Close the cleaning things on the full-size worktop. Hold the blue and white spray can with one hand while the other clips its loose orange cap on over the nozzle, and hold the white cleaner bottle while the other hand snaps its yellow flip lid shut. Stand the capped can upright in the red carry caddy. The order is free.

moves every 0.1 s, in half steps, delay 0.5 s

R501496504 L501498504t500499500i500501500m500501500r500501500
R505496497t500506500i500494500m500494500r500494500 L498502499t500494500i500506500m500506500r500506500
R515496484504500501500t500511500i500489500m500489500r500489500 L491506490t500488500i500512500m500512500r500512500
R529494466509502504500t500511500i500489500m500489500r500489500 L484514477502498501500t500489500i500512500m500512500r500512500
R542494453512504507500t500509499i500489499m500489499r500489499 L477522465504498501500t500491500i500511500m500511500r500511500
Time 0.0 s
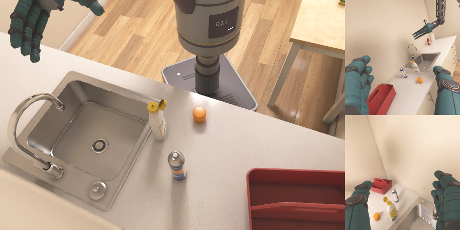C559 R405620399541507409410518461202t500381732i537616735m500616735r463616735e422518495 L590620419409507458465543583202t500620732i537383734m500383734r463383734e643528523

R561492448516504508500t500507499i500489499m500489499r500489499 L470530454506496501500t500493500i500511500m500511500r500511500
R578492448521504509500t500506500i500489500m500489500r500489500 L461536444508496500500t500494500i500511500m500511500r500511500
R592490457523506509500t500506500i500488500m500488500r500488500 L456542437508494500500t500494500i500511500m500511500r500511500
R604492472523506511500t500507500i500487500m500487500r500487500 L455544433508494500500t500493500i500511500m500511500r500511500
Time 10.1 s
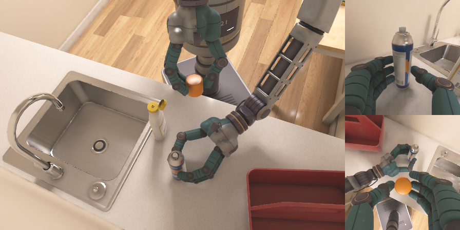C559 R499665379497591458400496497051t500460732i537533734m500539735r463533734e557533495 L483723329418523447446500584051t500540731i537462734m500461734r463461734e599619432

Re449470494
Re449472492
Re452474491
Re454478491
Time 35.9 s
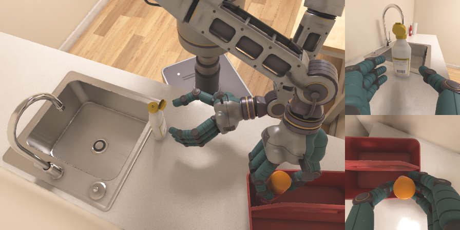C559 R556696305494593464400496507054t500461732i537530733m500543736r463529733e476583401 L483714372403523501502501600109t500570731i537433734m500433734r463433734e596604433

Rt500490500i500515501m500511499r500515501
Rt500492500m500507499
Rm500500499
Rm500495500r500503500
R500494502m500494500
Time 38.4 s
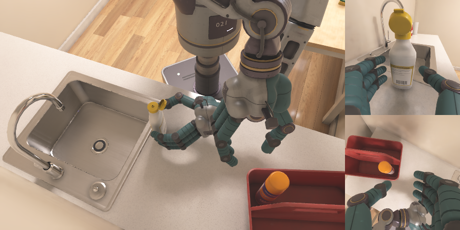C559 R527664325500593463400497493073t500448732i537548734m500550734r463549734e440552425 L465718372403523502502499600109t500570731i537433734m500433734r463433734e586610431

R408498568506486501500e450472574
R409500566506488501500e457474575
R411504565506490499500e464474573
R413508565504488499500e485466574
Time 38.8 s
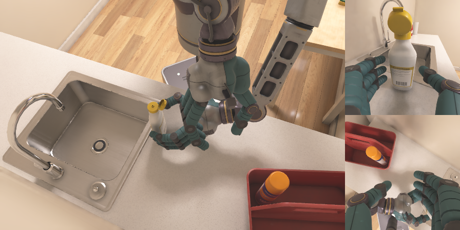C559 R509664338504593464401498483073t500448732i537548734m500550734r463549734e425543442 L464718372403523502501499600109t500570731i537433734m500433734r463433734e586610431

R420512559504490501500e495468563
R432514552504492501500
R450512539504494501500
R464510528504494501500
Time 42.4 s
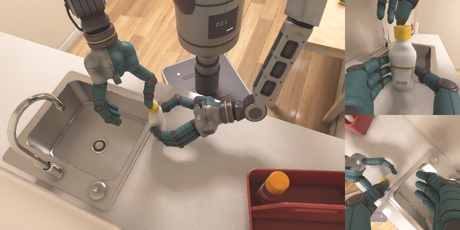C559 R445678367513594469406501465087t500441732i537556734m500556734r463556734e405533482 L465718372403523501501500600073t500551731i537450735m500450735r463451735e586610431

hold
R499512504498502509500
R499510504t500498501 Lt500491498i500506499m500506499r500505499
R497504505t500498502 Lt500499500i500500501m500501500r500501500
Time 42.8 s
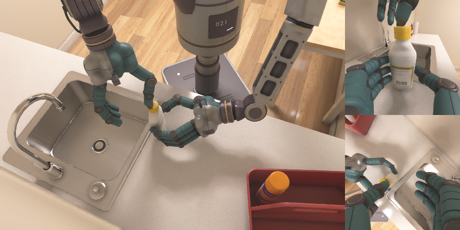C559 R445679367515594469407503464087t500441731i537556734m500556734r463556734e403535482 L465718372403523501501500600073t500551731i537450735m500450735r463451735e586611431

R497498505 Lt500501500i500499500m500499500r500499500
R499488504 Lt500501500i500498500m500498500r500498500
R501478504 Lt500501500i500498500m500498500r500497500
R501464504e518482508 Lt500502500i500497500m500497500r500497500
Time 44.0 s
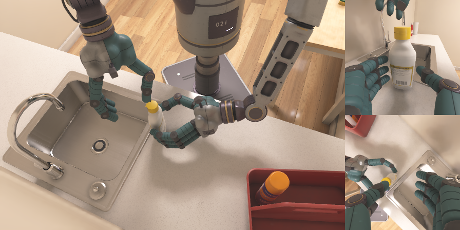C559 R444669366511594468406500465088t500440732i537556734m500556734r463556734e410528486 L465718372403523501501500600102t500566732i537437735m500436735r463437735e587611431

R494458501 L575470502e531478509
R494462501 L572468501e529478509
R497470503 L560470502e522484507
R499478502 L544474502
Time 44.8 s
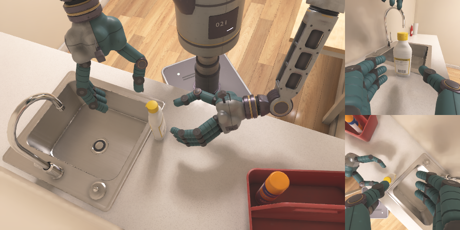C559 R441654365511594469406500465088t500440732i537556734m500556734r463556734e413524493 L487711371403523500500500600108t500570732i537433735m500433735r463433735e599601434

hold
L502494501
hold
hold
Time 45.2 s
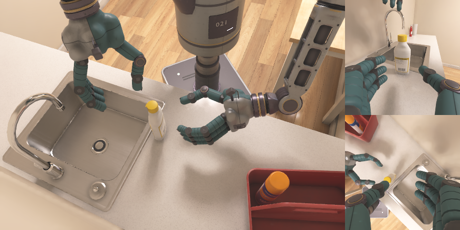C559 R441652365512594469406500465088t500440732i537556734m500556734r463556734e413524493 L490709372403523501501500600108t500570732i537433735m500433735r463433735e601600435

hold
hold
hold
hold
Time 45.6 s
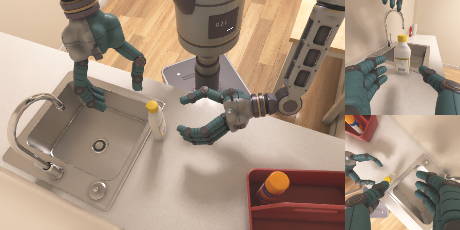C559 R441652365512594469406500465088t500440732i537556734m500556734r463556734e413524493 L490709371403523501501500600108t500570732i537433735m500433735r463433735e601600435

hold
hold
hold
hold
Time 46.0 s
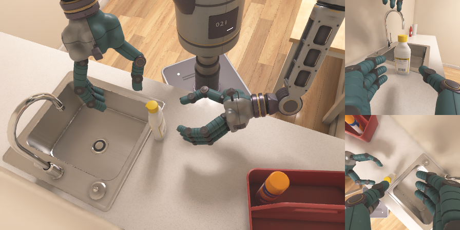C559 R441652365512594469406500465088t500440732i537556734m500556734r463556734e413524493 L490709371403523501501500600108t500570732i537433735m500433735r463433735e601600435

hold
hold
hold
hold
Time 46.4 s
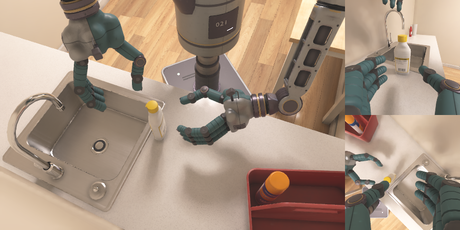C559 R441652365512594469406500465088t500440732i537556734m500556734r463556734e413524493 L490709371403523501501500600108t500570732i537433735m500433735r463433735e601600435

done
